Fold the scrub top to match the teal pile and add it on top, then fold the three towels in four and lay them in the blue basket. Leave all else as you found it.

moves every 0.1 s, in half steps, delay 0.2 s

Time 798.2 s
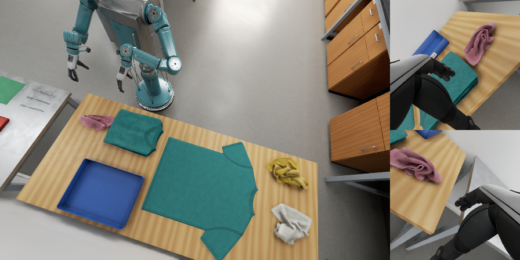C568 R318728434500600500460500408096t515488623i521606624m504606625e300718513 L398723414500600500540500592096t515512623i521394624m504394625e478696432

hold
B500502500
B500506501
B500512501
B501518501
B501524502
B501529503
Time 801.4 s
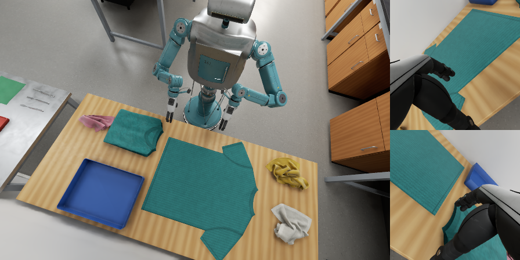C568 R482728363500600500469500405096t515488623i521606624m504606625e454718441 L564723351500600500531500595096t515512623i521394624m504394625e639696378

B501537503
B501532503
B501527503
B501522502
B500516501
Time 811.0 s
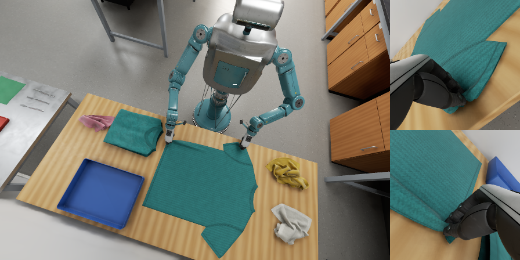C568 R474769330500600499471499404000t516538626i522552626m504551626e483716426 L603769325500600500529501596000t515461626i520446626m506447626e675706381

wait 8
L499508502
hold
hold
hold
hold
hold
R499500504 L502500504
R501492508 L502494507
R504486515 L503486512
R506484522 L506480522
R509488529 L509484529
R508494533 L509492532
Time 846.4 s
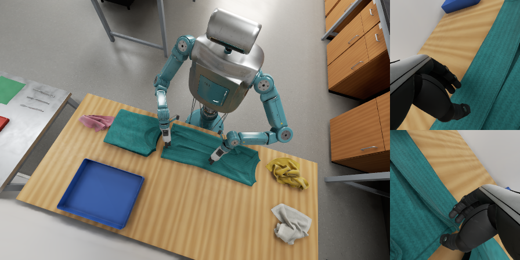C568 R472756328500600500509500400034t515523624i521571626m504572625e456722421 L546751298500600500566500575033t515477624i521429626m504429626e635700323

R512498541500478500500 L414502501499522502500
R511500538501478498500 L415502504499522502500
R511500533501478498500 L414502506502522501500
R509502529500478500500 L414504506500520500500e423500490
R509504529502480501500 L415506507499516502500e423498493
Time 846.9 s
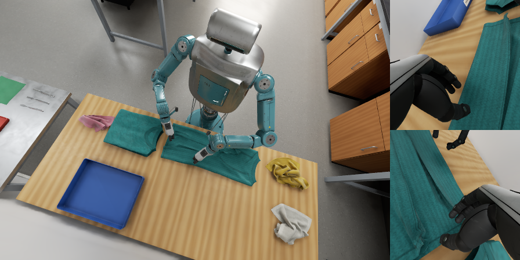C568 R476756339500600499528499404034t515523624i521571626m504572625e451721430 L522752298501600500581500559033t515477624i521429626m504429626e614705319

R509504529503480500500 L416510510499516502500
R509506529501480498500 L416512510499516502500
R507508528500480500500 L416514510500516500500
R508510526500480500500 L416514510500516500500
R507510525500480500500 L416516512499516502500
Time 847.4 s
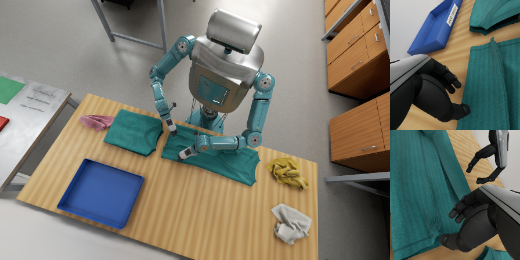C568 R478757347500600500547500411034t515523624i521571626m504572625e448719435 L499754300500600500589500545033t515477624i521429626m504429626e593705318

R508512523500480500500 L418518514499516502500
R508514523501480498500 L418520514499516502500
R506514522501480498500 L420518513499514502500
R504512518500484500500 L435516514500512500500e420470538
R503508512500490500500 L453512510500508500500e437468531
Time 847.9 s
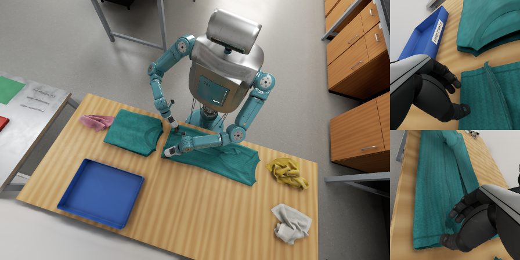C568 R480760353500600500563500422034t515523624i521571626m504572625e446717439 L476759303501600500595499530033t515477624i521429626m504429626e569702325

R502504507500494500500 L476506502499504502500e468482516
Le492496504
hold
hold
R500504503 L500504500
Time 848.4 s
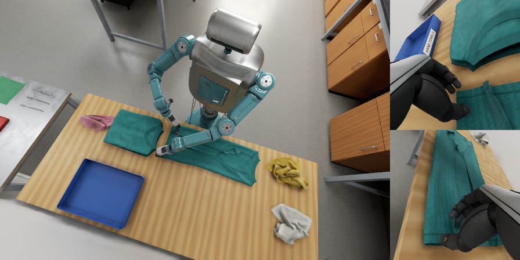C568 R481762356500600500569500428034t515523624i521571626m504572625e445716441 L465762305500600500597500524033t515477624i521429626m504429626e555696331

R501508506 L501508498
R501514508 L502514497
R501518508 L502520497e490496507
R501522506 L500522497e487494510
R500522503 L500520497e486496512
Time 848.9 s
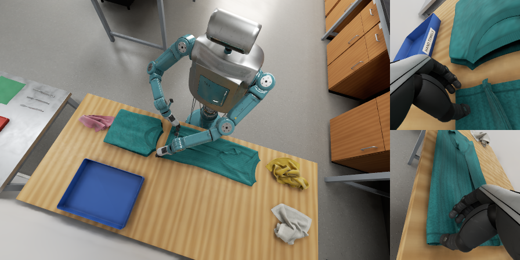C568 R481763357500600500569500428034t515523624i521571626m504572625e445717442 L466763305500600500597500524033t515477624i521429626m504429626e555697332

R500518500 L500518500
R501512498 L500512500
R500508500 Lm500499500
L500504500
hold
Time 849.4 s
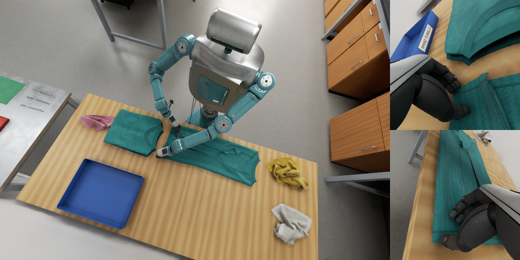C568 R481768358500600500569500428034t515522624i521571625m504572625e447718443 L466768305500600500597500524033t515477624i521429626m504430625e552696335

hold
Rt500504500i500497500m500497500 Lt500497500i500503500m500502501
R500504500t500506500i500495500m500495500 Lt500495500i500506500m500504501
R501504498i500495500 L503504500t500495500m500504500
Rt500506500i500494500m500495500 Lt500495500i500506500m500505500
Rt500505500i500494500m500495500 Lt500495500i500506500m500505500
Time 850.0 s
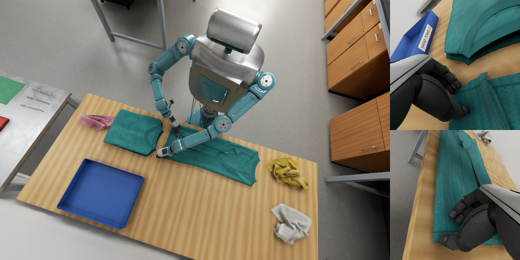C568 R481768358500600500569500428030t515524625i521569626m504569625e447718443 L465768305500600500597500524029t515476624i521431626m504432625e551696335

Rt500505500i500494500m500495500 Lt500495500i500506500m500505500
Rt500505500i500494500m500495500 Lt500495500i500507500m500505500
Rt501506500i500494500m500495500 Lt500494500i500507500m500505500
Rt501506500i500494500m500495500 Lt500494499i500507499m500505500
Rt501507499i500493499m500495500 L500504500t500493499i500508499m500505500
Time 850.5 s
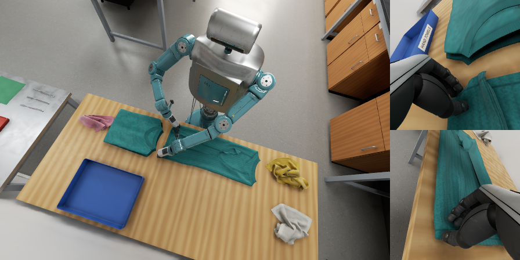C568 R482768358500600500569500428017t515529625i521561626m504562625e447718442 L466768305500600500597500524016t515471625i521439626m504439625e552696335

Rt500507499i500493499m500495500 Lt500493499i500507499m500505500
Rt500507499i500493499m500495500 Li500506500m500505500
Rm500495500 Lt501494500i500506499m500505500
Rt500505500i500495499m500494500 Lt501498500i500506499m500505500
Rt500505500i500496499m500494500 Li500506498m500505500
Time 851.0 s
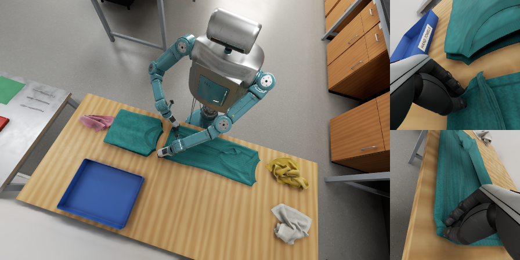C568 R482768358500600500569500428002t515536624i521552626m504555626e447718442 L466768305500600500597500524004t514466625i521447626m504446625e552696335

Rt500505500m500494499 Lt501494498i499504498m500501499
Rt501507499 Lt501489497i499505498m500502498
Rt501507499 Lt502485496i499508498m500503498
Rt501507499 Lt502484496i499509497
Rt501505498i499496498m500498499
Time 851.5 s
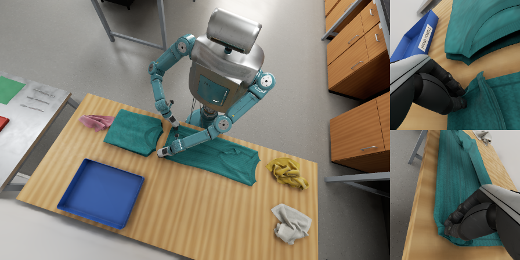C568 R482768358500600500569500428000t514540625i522549625m504548626e447718442 L466768305500600500597500524001t514466625i521450625m504449625e552696335

Rt501510496i499493497m500496498 Lt502484495m501504498
Rt502513495i498490496m501495498 Li498509497m501505498
hold
R500504500m501496498 L504504501t502484495
R502504497 L506504502
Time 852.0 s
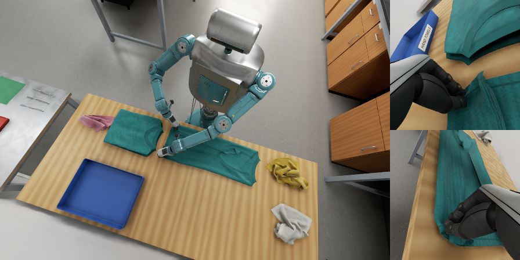C568 R482768358500600500569500428000t514542625i522548625m504547625e447718442 L466768305500600500597500524000t514465625i522451625m504449626e552696335

R504504495 L507504500
R502504497 L507504500
R502504497 L509504502
R504502495 L509504502
R504504495 L507504500
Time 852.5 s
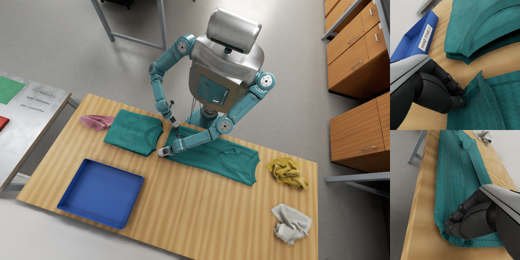C568 R482768357500600500569500428000t514542625i521548625m504547625e447718442 L466768305500600500597500524000t514465625i521450626m504450626e554697333

R504504495 L507504500
R504502495 L509504502
R504504495
R502504497 L506504499
L506504499
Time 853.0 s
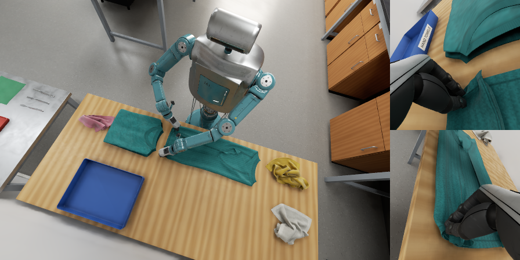C568 R483768356500600500569500428000t514542625i521548625m504547625e448719440 L468768306500600500597500524000t514465625i521450626m504450626e557698331

R503504500
hold
L503504500
hold
hold
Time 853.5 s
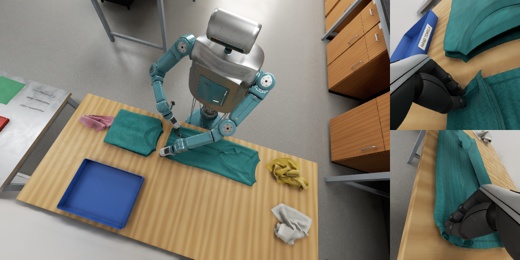C568 R484768355500600500569500428000t513542625i521548625m504547625e448719440 L469768306500600500597500524000t514465625i521450626m504450626e558698330

R503494500 L506496499
R507484498 L510486497
R512472497 L514472495e524486471
R515462496 L516462495
R518458496 L516458495
R518460496 L516458495
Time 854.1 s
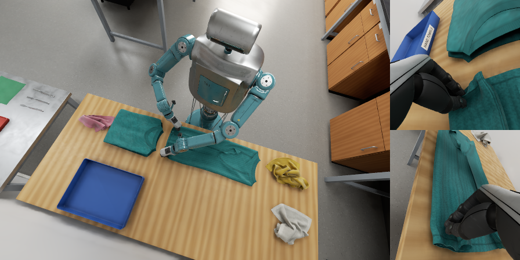C568 R486764355500600500569500428000t513542625i521548625m504547625e448719439 L471764305500600500597500524000t514465625i521450625m504450626e561697327

R519460494 L519460494
R520460493t502501500i500502500m500503500 L522462494
R522462494 L522462494
R522466494t502502500i500501500 L522464494
R518472496t501504499i500498500 L518470493
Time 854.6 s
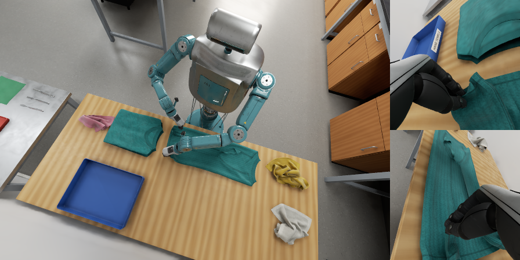C568 R491753353500600500569500428000t514542625i521550625m504548625e447718435 L476753303500600500597500524000t514465625i521450625m504450626e569693319

R515480496i500497499 L514480495
R507490498t501503499 L506490499
Rt501502499 L503498500
Ri500498499
R500500500m500499499
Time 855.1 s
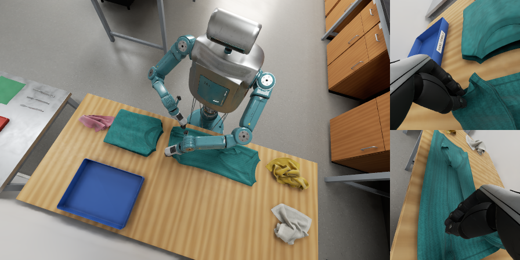C568 R494747352500600500569500428000t514543624i521551626m504550625e448718431 L480747302500600500597500524000t514465625i521450625m504450626e574690315

L500500500
Rt501503498
hold
R499502502t501500499i499500500m500502500 L499502502
R497506500t500489501i500511501m500508500 L496506502
R494510501t501479501i501520501m500527503 L492512501
R490514503t501475501i501523501m500528501 L489516502
R489518504t500480500i500516500m500520500 L489520504
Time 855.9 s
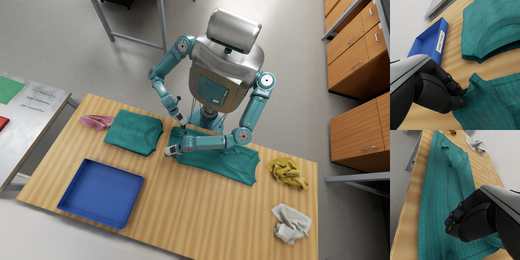C568 R494748353500600500569500428000t514541624i521553626m504552625e448718431 L479748303500600500597500524000t514465625i521450625m504450626e574691316

R488518503i499511499 L489520504
R488518503t500496500 L488520503
R488516503 L488518503
R488516503 L488520503
R488516503 L488520503
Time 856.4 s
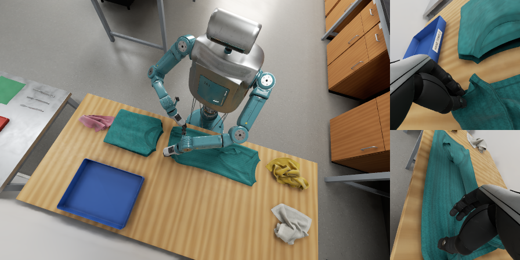C568 R491752353500600500569500428048t515515624i521578626m504578626e447718434 L476753303500600500597500524000t514465625i521450625m504450626e570693319

R486518505 L489520504
R486518505 L490520503
R486516505 L490520503
R484516505 L490520503
R484516505 L488520503
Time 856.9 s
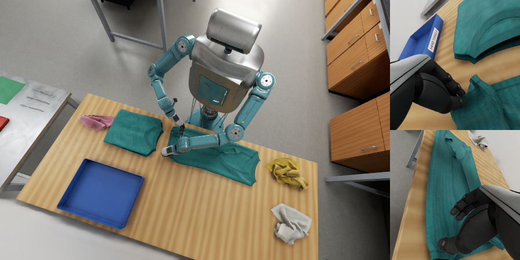C568 R488757355500600500569500428048t515515625i521579626m504578625e446717437 L473758304500600500597500524000t514465625i521450625m504450626e566695322

R484516505 L490522503
R486514505 L490518503
R489510504 L494514501
R493506502 L496508502
hold
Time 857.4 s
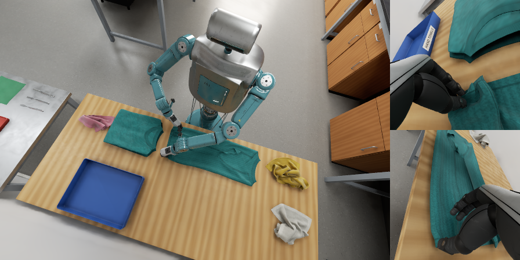C568 R484761356500600500569500428048t515515625i521579626m504578625e446717440 L471764305500600500597500524000t514465625i521450625m504450626e562697326

hold
hold
R501504498
R504508495
R506514492
R504518491
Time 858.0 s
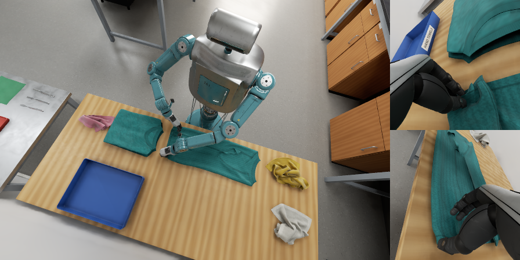C568 R483762356500600500569500428048t515515625i521579626m504578625e446717440 L470765305500600500597500524000t514465625i521450625m504450626e561697327

R502522494
R501524498
R500520500
R500514500
hold
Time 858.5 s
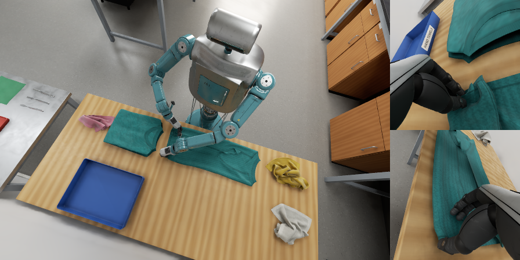C568 R484767355500600500569500428048t515515625i521579626m504578625e448719439 L470765305500600500597500524000t514465625i521450625m504450626e561697327

Rm500501500
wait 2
R500504500t500506500i500495500m500496500
hold
R500504500i500495500m500496501
Rt500505500i500495500m500496501
